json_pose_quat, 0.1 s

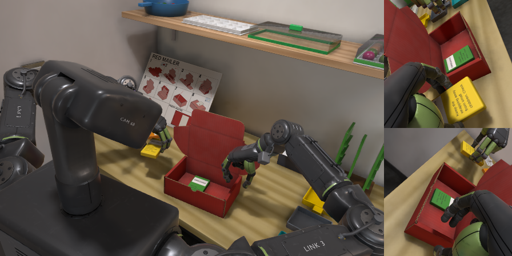R 480 -123 129, 0 0 -100, 7 100 0, 36, tips 15 21 125, 24 72 125, 6 73 125, -10 40 66, -22 39 60. L 507 196 123, 1 0 -100, -18 98 0, 52, tips 15 -15 124, 23 -82 125, 6 -82 125, -10 -42 56, -22 -41 51. Base. Camera -229 -314 715, 78 39 -50, 47 -88 6
{"right": {"position": [0.480, -0.123, 0.129], "rotation": [0.002, 0.035, 0.999, 0.001], "gripper": 0.036, "thumb": [0.015, 0.021, 0.125], "index": [0.024, 0.072, 0.125], "middle": [0.006, 0.073, 0.125], "ring": [-0.010, 0.040, 0.066], "little": [-0.022, 0.039, 0.060]}, "left": {"position": [0.507, 0.196, 0.123], "rotation": [0.005, -0.090, 0.996, 0.000], "gripper": 0.052, "thumb": [0.015, -0.015, 0.124], "index": [0.023, -0.082, 0.125], "middle": [0.006, -0.082, 0.125], "ring": [-0.010, -0.042, 0.056], "little": [-0.022, -0.041, 0.051]}, "base": [0.000, 0.000, 0.000]}

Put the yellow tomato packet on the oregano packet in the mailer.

{"right": {"rotation": [0.001, 0.035, 0.999, 0.001], "gripper": 0.037, "little": [-0.021, 0.039, 0.060]}, "left": {"position": [0.504, 0.140, 0.125], "rotation": [0.004, -0.068, 0.998, -0.001], "gripper": 0.037, "thumb": [0.016, -0.028, 0.123], "index": [0.023, -0.075, 0.125], "middle": [0.006, -0.077, 0.124], "ring": [-0.011, -0.042, 0.056], "little": [-0.021, -0.041, 0.051]}}
